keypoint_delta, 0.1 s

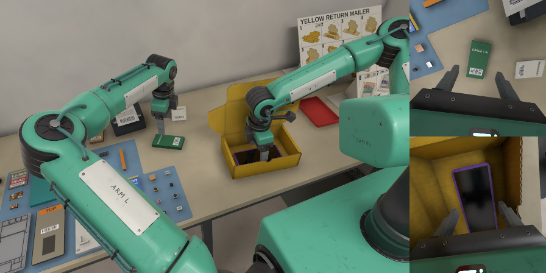R 156 650 583, 8 100 2, 22 1 -98, 82. L -156 585 663, -9 100 2, 16 0 99, 75. Base. Camera 687, -2 70 71, 100 3 0

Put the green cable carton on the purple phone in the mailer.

R501455500500501500502500501 L502536502501500500500500500 B500500500
